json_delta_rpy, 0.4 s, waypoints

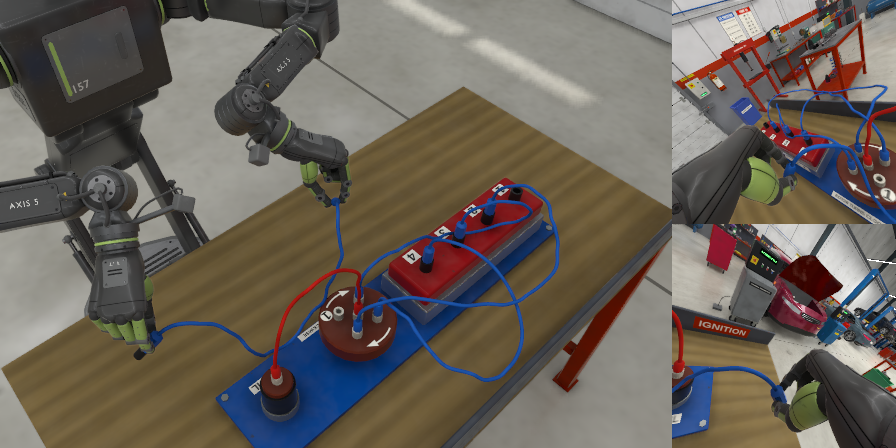R 609 -218 234, 23 -6 -97, 79 -57 22, 5, tips 15 32 124, 16 60 125, 7 45 63, -10 43 56, -22 42 51. L 593 158 259, 26 6 -96, -54 -82 -19, 3, tips 17 -34 124, 16 -58 126, 7 -45 62, -10 -43 56, -22 -42 50. Base. Camera 1119 -314 1004, -49 44 -76, 67 75 0

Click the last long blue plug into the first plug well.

{"right": {"position": {"x": 13.3, "y": 50.4, "z": 50.0}, "rotation": {"roll": 10.0, "pitch": -5.9, "yaw": -6.3}, "grip": 0.00, "thumb": {"thumb_x": 6.0, "thumb_y": 29.0, "thumb_z": -12.0}, "index": {"index_x": 4.6, "index_y": -28.0, "index_z": -13.1}, "middle": {"middle_x": 0.0, "middle_y": 0.0, "middle_z": -0.1}, "ring": {"ring_x": -0.1, "ring_y": 0.3, "ring_z": -0.3}, "little": {"little_x": 0.7, "little_y": -0.8, "little_z": -0.1}}, "left": {"position": {"x": 74.0, "y": -64.1, "z": -16.6}, "rotation": {"roll": -12.0, "pitch": -12.6, "yaw": 8.5}, "grip": 0.00, "thumb": {"thumb_x": 2.9, "thumb_y": -30.2, "thumb_z": -13.1}, "index": {"index_x": 6.3, "index_y": 30.3, "index_z": -15.1}, "middle": {"middle_x": 0.0, "middle_y": 0.7, "middle_z": 0.2}, "ring": {"ring_x": -0.1, "ring_y": -0.4, "ring_z": 0.0}, "little": {"little_x": 0.4, "little_y": 0.0, "little_z": -0.1}}, "base": {"forward": 0.0, "left": 0.1, "turn_left": 0.0}}
